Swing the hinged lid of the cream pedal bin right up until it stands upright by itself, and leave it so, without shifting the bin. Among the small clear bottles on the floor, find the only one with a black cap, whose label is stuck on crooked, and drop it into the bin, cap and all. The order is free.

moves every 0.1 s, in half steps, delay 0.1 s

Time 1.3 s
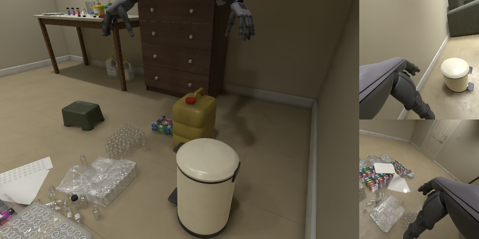C530 R438527472498599490403500524096t515488623i526605624m505606625r484606622l460602603e467447548 L562532494489599492460503592096t515512623i526395624m505394625r484394622l460398603e590476595

hold
B500499502
B501496506
B503492513
B504488520
B505484527
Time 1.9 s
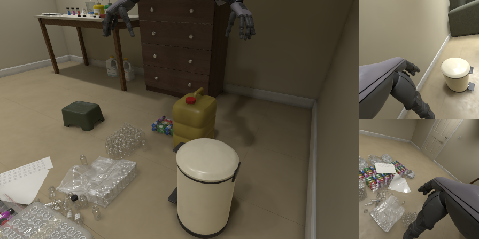C530 R439527471498599490402500522096t515488623i526605624m505606625r484606622l460602603e466447547 L563532495489599491458503591096t515512623i526395624m505394625r484394622l460398603e588476597

B507481534
B508477540
B509474545
B511471551
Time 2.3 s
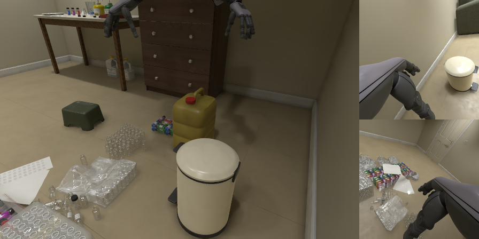C530 R443527464499599490401500512096t515488623i526605624m505606625r484606622l460602603e463447543 L564532501490599490450503586096t515512623i526395624m505394625r484394622l460398603e580476605

B513467558
B513464562
B514461567
B515460570
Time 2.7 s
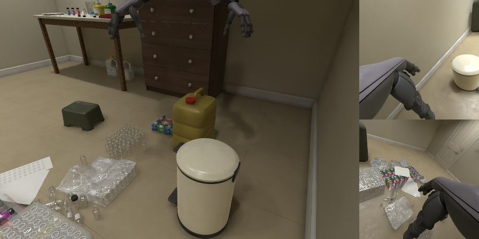C530 R452527455500599490400500496096t515488623i526605624m505606625r484606622l460602603e459447536 L566532510491599489436503577096t515512623i526395624m505394625r484394622l460398603e564476616

B517457575
B518455578
B518454580
B519453583
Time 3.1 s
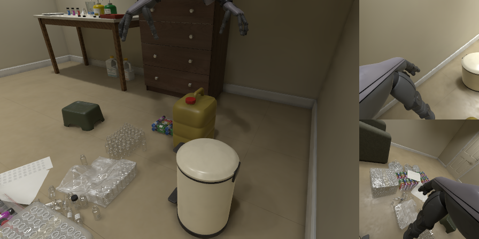C530 R466527445502599490403500475096t515488623i526605624m505606625r484606622l460602603e455447526 L565532524494599487421503562096t515512623i526395624m505394625r484394622l460398603e541476626

B520451586
B520452586
B520451587
B520450588
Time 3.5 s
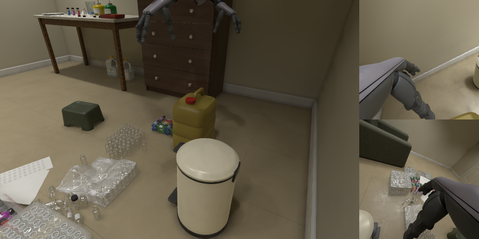C530 R484527438505599491413500452096t515488623i526605624m505606625r484606622l460602603e454447513 L560532538497599486408503540096t515512623i526395624m505394625r484394622l460398603e512476632

B520450588
B519452585
B519452585
B519452584
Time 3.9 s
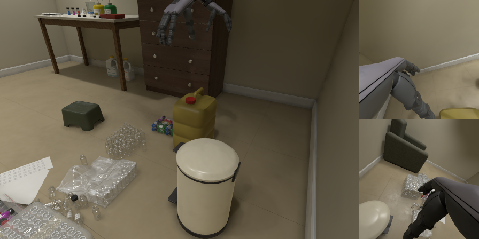C530 R504527435507599492428500431096t515488623i526605624m505606625r484606622l460602603e456447500 L552532552501599486401503516096t515512623i526395624m505394625r484394622l460398603e482476630

B518454580
B518455578
B517457576
B516460570
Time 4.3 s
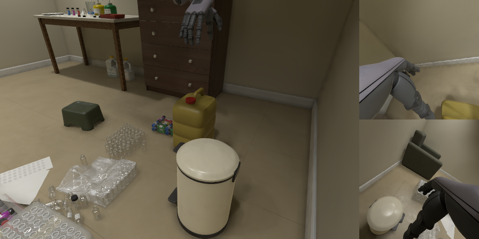C530 R523527437509599494446500416096t515488623i526605624m505606625r484606622l460602603e460447489 L542532562504599486400503491096t515512623i526395624m505394625r484394622l460398603e455476621

B514462566
B513464562
B512467557
B511470552
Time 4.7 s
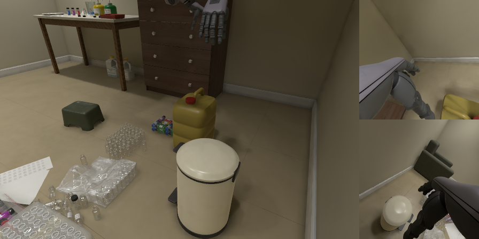C530 R537527442510599496464500407096t515488623i526605624m505606625r484606622l460602603e466447481 L532532568507599487404503472096t515512623i526395624m505394625r484394622l460398603e435476609

B510474546
B508477540
B507481533
B505485527
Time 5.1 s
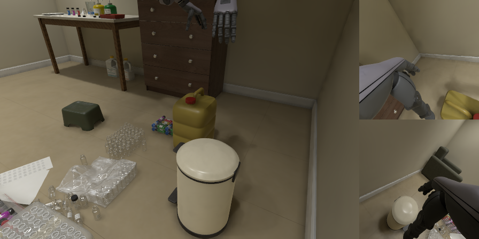C530 R547527447510599498477500403096t515488623i526605624m505606625r484606622l460602603e471447476 L524532571509599489409503459096t515512623i526395624m505394625r484394622l460398603e422476598

B504489520
B502492514
hold
hold
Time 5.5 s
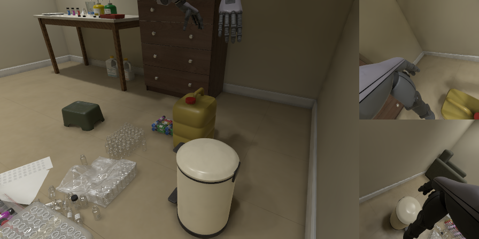C530 R552527450510599498484500401096t515488623i526605624m505606625r484606622l460602603e473447474 L520532572509599489412503453096t515512623i526395624m505394625r484394622l460398603e417476593

hold
hold
hold
hold
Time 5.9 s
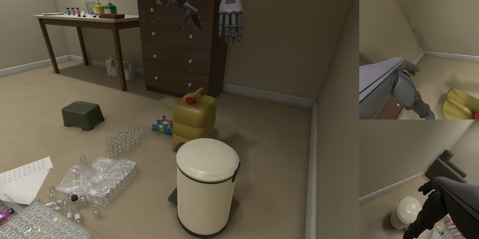C530 R552527450510599498484500401096t515488623i526605624m505606625r484606622l460602603e473447474 L520532573509599489412503453096t515512623i526395624m505394625r484394622l460398603e417476593

hold
hold
E489500
E463499
E429497
